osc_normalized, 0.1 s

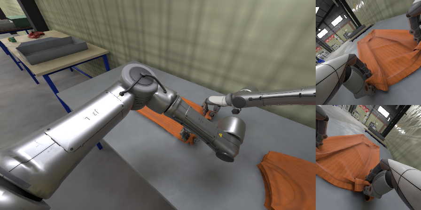R 661 -290 819, 8 9 -99, 63 77 12, 6, tips 16 37 135, 25 59 136, 6 61 136, -11 58 132. L 499 -160 819, 8 9 -99, -64 -76 -12, 18, tips 15 -26 135, 25 -62 136, 6 -60 135, -11 -60 132. Base. Head 0 42. Camera 138 -3 1364, 74 0 -67, 0 -100 0

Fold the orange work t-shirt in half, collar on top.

[0.002, 0.004, 0.001, 0.000, 0.000, 0.000, 1.00, 0.004, 0.013, -0.002, 0.001, -0.009, -0.005, 0.000, -0.010, -0.002, 0.000, -0.009, 0.001, 0.005, 0.006, 0.003, 0.000, 0.000, 0.000, 0.87, 0.002, -0.011, 0.001, 0.000, 0.012, 0.000, 0.000, 0.009, 0.000, 0.000, 0.010, 0.000, 0.000, 0.000, 0.000, 0.000, 0.000]
